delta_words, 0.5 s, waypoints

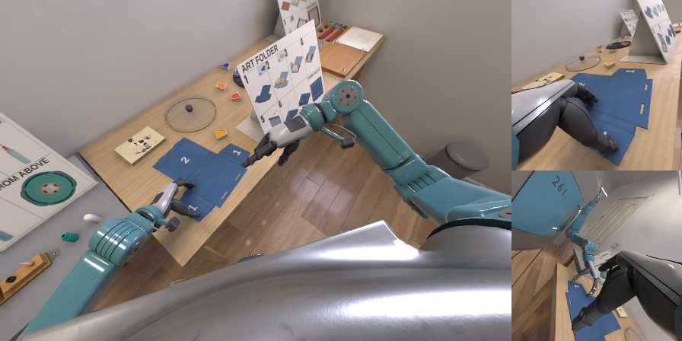R 23 365 240, -45 87 -20, -79 -50 -35, 72, tips 15 -12 123, 16 106 124, 6 44 74. L -192 507 198, 45 87 21, 32 7 -95, 84, tips 16 3 124, 21 -96 125, 4 -96 125. Base. Camera 526, 0 86 51, 100 0 0

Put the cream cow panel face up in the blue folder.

R right 0t500500500i500500500m500500500 L left 34 down 7 near 8 cw 22 close 1t496500500i500500500m499500501 B500500500
